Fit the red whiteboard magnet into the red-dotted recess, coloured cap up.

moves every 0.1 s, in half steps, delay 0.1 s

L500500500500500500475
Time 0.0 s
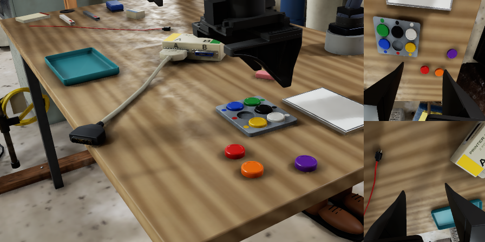C528 R475558522504600501535500406075 L526560383501600501535500406075

L496508496500484500500
L490522490503460500500
L484540482503440500500
L477554475504430499500
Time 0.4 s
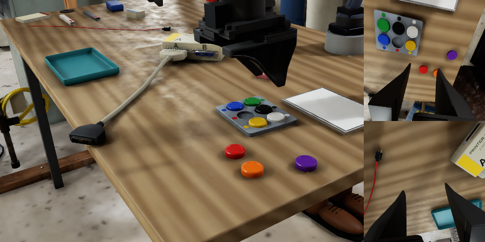C528 R474558522504600501535500406075 L524562382500600502552501415050

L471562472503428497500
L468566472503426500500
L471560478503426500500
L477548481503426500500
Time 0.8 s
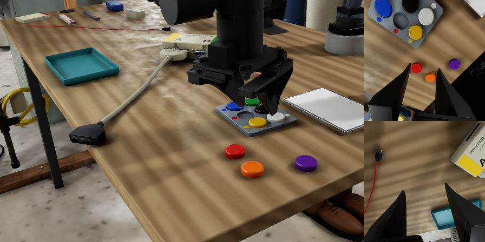C528 R475558522504600501535500406075 L519573377499600503583502445050

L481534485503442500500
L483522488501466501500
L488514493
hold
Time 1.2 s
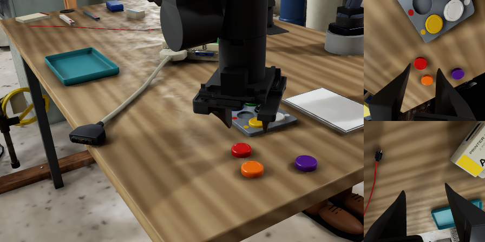C528 R475558522504600501535500406075 L516577375497600503594503467050

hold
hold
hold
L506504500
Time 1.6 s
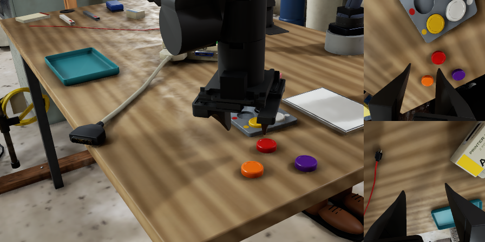C528 R475558522504600501535500406075 L516577375498600503594503467050

L518504502499500501500
L534510507
L542512510
L539516507
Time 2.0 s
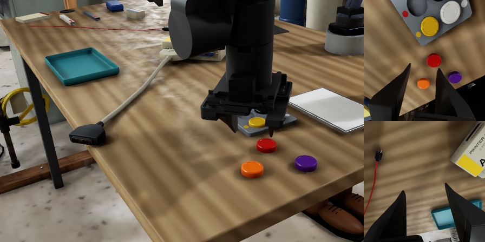C528 R475558522504600501535500406075 L521579376498600503594503467050

L534520504
L517522498
L502522496500500500500
L490516495
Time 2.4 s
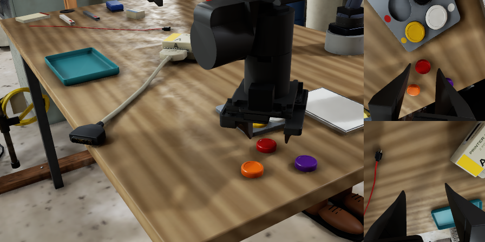C528 R475558522504600501535500406075 L525582376498600503594503467050

L493514496
hold
L496506496
hold
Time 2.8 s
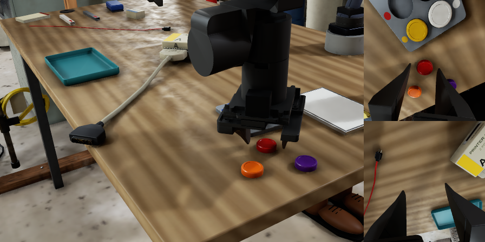C528 R474558522504600501535500406075 L524584376498600503594503467050

hold
L496502498500500500476
hold
hold
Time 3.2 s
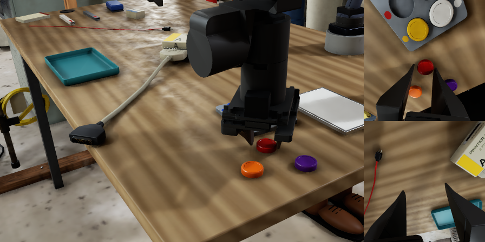C528 R475558522504600501535500406075 L523584376498600503594503467029

hold
L499500499
L501484504499500501496
L502468511
L503452524
L500448544
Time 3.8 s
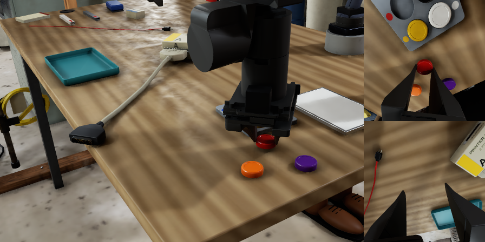C528 R475558522504600501535500406075 L524580378498600503594503467029

L490462575
L481480597
L481496603
L484504589
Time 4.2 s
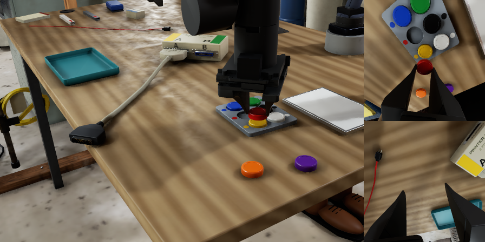C528 R475558522504600501535500407075 L521576392497600502594504467029

L488512563499500499500
L492516544500500497500
L495516527
L497518514
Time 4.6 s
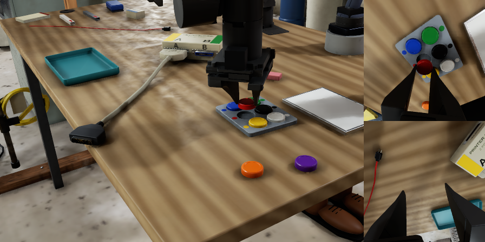C528 R475558522504600501535500406075 L519578401498600503594503467029

hold
hold
hold
L503510500497500497500
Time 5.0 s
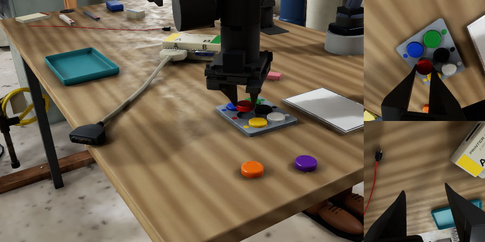C528 R475558522504600501535500406075 L519579402498600503594503467029

L503514497
L504516496497500497500
L503514497
hold
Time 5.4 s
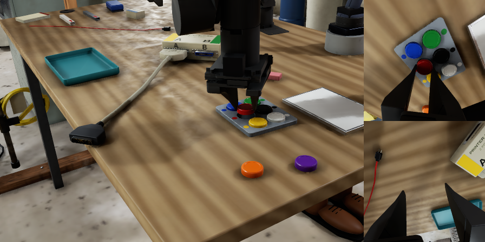C528 R474558522504600501535500406075 L519581401499600501594501467029

hold
L501506501
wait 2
L503508497499500499500
L503510497
L501514499
